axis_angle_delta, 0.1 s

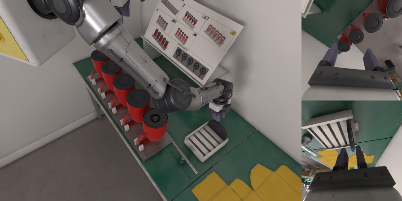R 288 -692 929, -13 -22 -97, 86 -51 0, 24. L 422 -119 1252, 0 0 -100, -99 -12 0, 71. Base. Camera -322 -588 1691, 58 25 -78, 40 -92 0

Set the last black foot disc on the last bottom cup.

right position: -0.2 -0.1 -0.8
base: 0.0 0.0 0.0
